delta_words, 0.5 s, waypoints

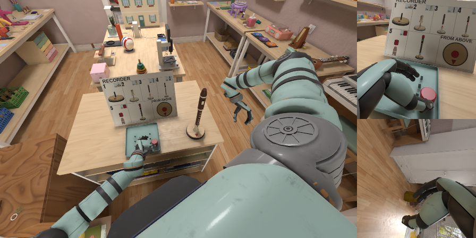R 343 564 410, -10 80 -60, 97 -6 -25, 41, tips 12 13 104, 18 66 105, 3 66 105. L -149 650 329, 52 65 56, 73 0 -69, 54, tips 13 -6 105, 18 -73 106, 4 -73 105. Base. Head -33 52. Camera 1498, 1 80 60, 100 -1 0

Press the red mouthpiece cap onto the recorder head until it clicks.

R right 0 open 1t500500500i500500500m500500499 L right 16 down 34 away 14 tipaway 0 close 9t500496500i500504500m500507500 B500500500
